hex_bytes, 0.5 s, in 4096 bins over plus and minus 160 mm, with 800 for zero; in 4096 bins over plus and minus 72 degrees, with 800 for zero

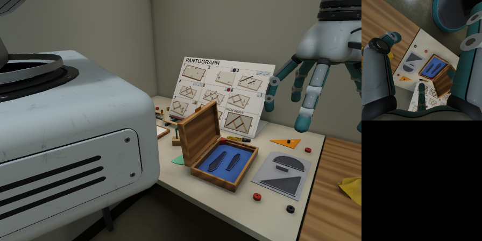R 244 153 358, 0 100 0, -54 0 84, 136, tips 0 -76 147, 113 -37 129, 45 61 147, -45 61 147, -113 -37 129. Base. Camera 1266, -1 43 90, 100 2 0

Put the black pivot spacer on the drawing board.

7A381E7FF7FE7F67EA5B680088780280080080077C74B7FF88474B7FF800800800800800800
